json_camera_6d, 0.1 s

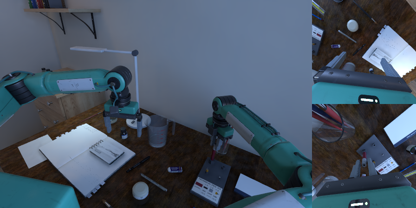R 265 185 761, 0 87 49, 40 45 -80, 23. L -121 102 643, -1 88 48, -98 -10 17, 110. Base. Camera 650, 1 -88 -48
{"right": {"position": [0.265, 0.185, 0.761], "rotation": [0.915, -0.195, 0.353, 0.403, 0.450, -0.797], "gripper": 0.023}, "left": {"position": [-0.121, 0.102, 0.643], "rotation": [-0.197, 0.468, -0.861, -0.980, -0.101, 0.169], "gripper": 0.110}, "base": [0.000, 0.000, 0.000]}

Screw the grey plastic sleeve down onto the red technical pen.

{"right": {"position": [0.266, 0.185, 0.762], "rotation": [0.915, -0.194, 0.355, 0.404, 0.449, -0.797], "gripper": 0.000}, "left": {"position": [-0.121, 0.102, 0.643], "rotation": [-0.197, 0.469, -0.861, -0.980, -0.101, 0.169], "gripper": 0.110}, "base": [0.000, 0.000, 0.000]}
